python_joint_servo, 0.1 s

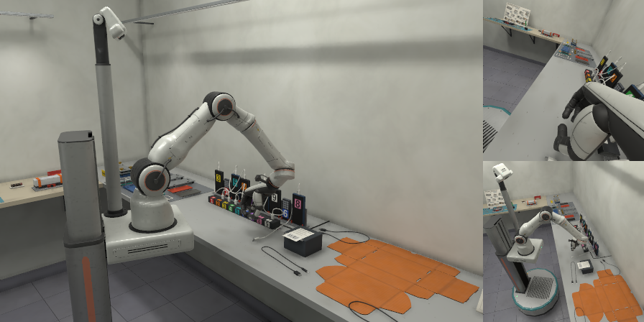R joints -7 43 96 -118 -79 91, 501 185 871, -31 -6 -95, -17 98 0, 4, tips 24 49 154, 25 86 157, 9 62 105, -14 57 93, -30 55 85. Torso joints 577. Base. Camera -105 -1340 1538, 34 91 -24, 93 -36 -1
arm.servo_j([-0.128, 0.750, 1.684, -2.060, -1.372, 1.589])
arm.gripper.move(0.004)
arm.move_thumb(0.024, 0.049, 0.154)
arm.move_index(0.025, 0.086, 0.157)
arm.move_middle(0.009, 0.062, 0.105)
arm.move_ring(-0.014, 0.057, 0.093)
arm.move_little(-0.030, 0.055, 0.085)
torso.move(0.577)
base.move(0.000, 0.000, 0.000)

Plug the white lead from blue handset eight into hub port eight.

arm.servo_j([-0.129, 0.748, 1.687, -2.061, -1.370, 1.588])
arm.move_index(0.025, 0.086, 0.156)
arm.move_middle(0.009, 0.061, 0.105)
arm.move_little(-0.030, 0.056, 0.084)
base.move(0.024, -0.030, 0.002)
